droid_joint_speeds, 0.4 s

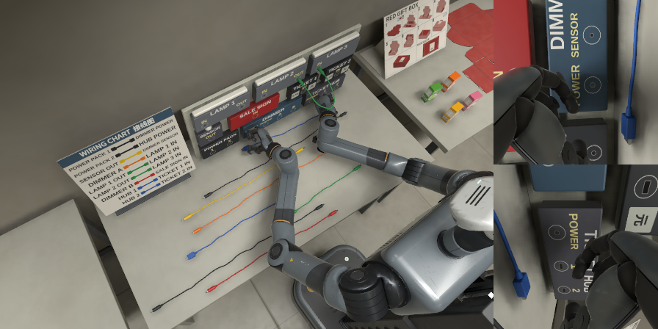R joints 28 20 -34 72 -39 -75 34, 674 -296 74, 10 -80 -59, 97 -4 23, 16, tips 17 24 107, 26 69 109, 6 44 75, -13 40 66. L joints 38 20 -53 69 -30 -50 31, 732 91 72, 59 56 -58, -77 59 -22, 19, tips 17 -22 108, 26 -71 109, 6 -44 75, -13 -40 67. Torso joints 642. Base. Camera 185 489 1279, 35 -25 -90, -58 -81 0

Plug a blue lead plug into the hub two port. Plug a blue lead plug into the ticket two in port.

[-0.01, 0.03, -0.12, -0.36, -0.08, 0.43, 0.28, 0.82, 0.000, 0.000, 0.000, -0.001, 0.003, 0.000, 0.000, 0.000, 0.000, 0.000, 0.000, 0.000, 0.04, 0.00, -0.14, -0.48, -0.29, 0.57, 0.42, 0.80, 0.000, 0.000, 0.000, 0.000, 0.000, 0.000, 0.000, 0.000, 0.000, 0.000, 0.000, 0.000, 0.000, 0.000, 0.000, 0.000]
